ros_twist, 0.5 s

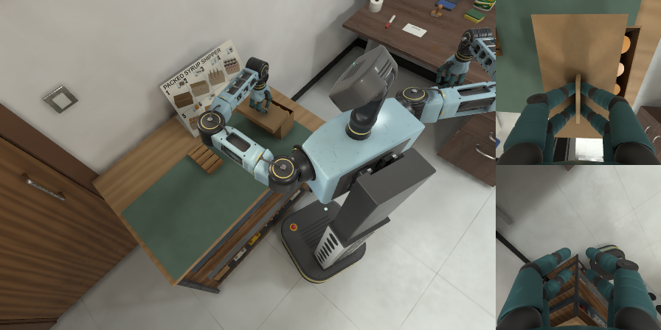R 189 -648 169, 0 0 -100, -95 32 0, 20, tips 19 -18 131, 19 18 131, -19 18 131, -19 -18 131. L 485 94 196, -1 1 -100, 37 -93 -1, 0, tips 19 8 130, 19 -8 131, -19 -8 131, -19 8 131. Base. Camera -236 411 1148, 46 -12 -88, -46 -88 -12

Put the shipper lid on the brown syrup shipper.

right_twist: {linear: {x: 0.000, y: 0.000, z: 0.000}, angular: {x: 0.00, y: 0.00, z: 0.00}}
right_gripper: {position: 0.020}
right_thumb: {thumb_x: 0.000, thumb_y: 0.000, thumb_z: 0.000}
right_index: {index_x: 0.000, index_y: 0.000, index_z: 0.000}
right_middle: {middle_x: 0.000, middle_y: 0.000, middle_z: 0.000}
right_ring: {ring_x: 0.000, ring_y: 0.000, ring_z: 0.000}
left_twist: {linear: {x: 0.007, y: -0.016, z: -0.006}, angular: {x: 0.00, y: -0.01, z: 0.01}}
left_gripper: {position: 0.000}
left_thumb: {thumb_x: 0.000, thumb_y: 0.000, thumb_z: 0.000}
left_index: {index_x: 0.000, index_y: 0.000, index_z: 0.000}
left_middle: {middle_x: 0.000, middle_y: 0.000, middle_z: 0.000}
left_ring: {ring_x: 0.000, ring_y: 0.000, ring_z: 0.000}
cmd_vel: {linear: {x: 0.000, y: 0.000}, angular: {z: 0.000}}
